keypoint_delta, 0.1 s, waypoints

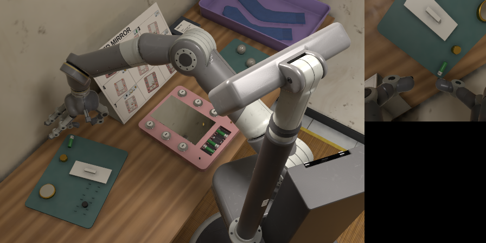R -356 1145 807, -12 99 -5, -94 -13 -32, 36, tips 0 -31 158, 30 122 160, 0 28 160, -30 124 157. Base. Camera 1270, 0 81 58, 100 0 0

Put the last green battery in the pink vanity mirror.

R440501499501501513508500479t500500500i500504496m500500500r500500500 B500500500
